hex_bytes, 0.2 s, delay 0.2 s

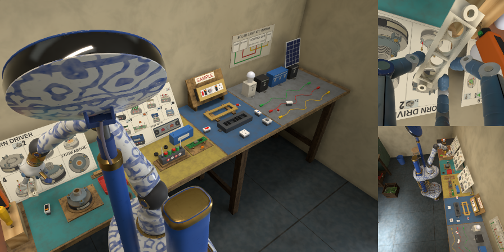R -693 941 830, -53 84 15, -76 -39 -52, 34, tips 0 -34 147, 16 13 144, -15 13 144. Base. Camera 1138, 0 62 78, 100 0 0

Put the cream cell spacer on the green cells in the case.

6E75AB720897784957DDE800800800800800800800800800800800800
